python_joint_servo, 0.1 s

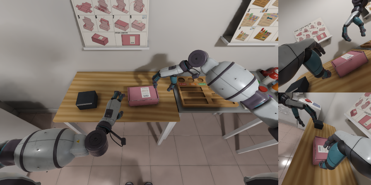R joints 52 49 -45 107 89 -68 -31, 596 -146 182, -9 12 -99, 30 95 9, 63, tips 21 16 153, 30 100 155, 6 100 154. L joints 43 58 -85 138 -48 -72 99, 480 102 162, 68 -18 -71, -71 5 -70, 80, tips 21 -8 153, 29 -108 154, 5 -108 155. Torso joints 546. Base. Head 0 52. Camera 133 0 718, 62 0 -79, 0 -100 0
right.servo_j([0.907, 0.860, -0.777, 1.860, 1.554, -1.183, -0.544])
right.gripper.move(0.063)
right.move_thumb(0.021, 0.016, 0.153)
right.move_index(0.030, 0.100, 0.155)
right.move_middle(0.006, 0.100, 0.154)
left.servo_j([0.745, 1.007, -1.482, 2.415, -0.839, -1.251, 1.729])
left.gripper.move(0.080)
left.move_thumb(0.021, -0.008, 0.153)
left.move_index(0.029, -0.108, 0.154)
left.move_middle(0.005, -0.108, 0.155)
torso.move(0.546)
base.move(0.000, 0.000, 0.000)
head.move(0.000, 0.907)

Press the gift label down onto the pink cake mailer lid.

right.servo_j([0.880, 0.932, -0.730, 1.898, 1.575, -1.158, -0.435])
right.gripper.move(0.080)
right.move_thumb(0.021, 0.008, 0.153)
right.move_index(0.030, 0.108, 0.155)
right.move_middle(0.006, 0.108, 0.154)
left.servo_j([0.744, 1.006, -1.482, 2.414, -0.840, -1.253, 1.727])
head.move(-0.002, 0.908)
